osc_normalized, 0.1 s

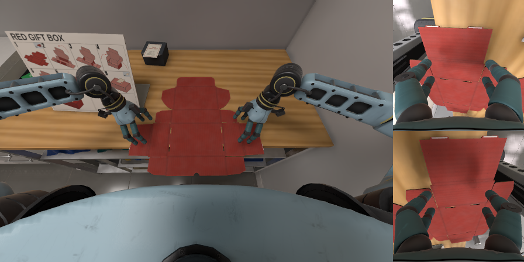R 370 -183 899, -12 24 -96, -99 1 13, 95, tips 18 -56 131, 19 56 131, -19 56 131, -19 -56 131. L 366 210 899, -13 -24 -96, 99 0 -13, 96, tips 18 56 131, 19 -56 131, -19 -56 131, -19 56 131. Base. Head 0 63. Camera 127 0 1357, 45 0 -89, -1 -100 0

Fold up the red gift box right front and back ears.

[-0.018, 0.000, 0.007, -0.001, -0.004, 0.000, -0.71, 0.000, 0.000, 0.000, 0.000, 0.000, 0.000, 0.000, 0.000, 0.000, 0.000, 0.000, 0.000, -0.018, 0.000, 0.007, -0.001, -0.004, 0.000, -0.72, 0.000, 0.000, 0.000, 0.000, 0.000, 0.000, 0.000, 0.000, 0.000, 0.000, 0.000, 0.000, -0.093, 0.000, -0.003, 0.000, 0.000]
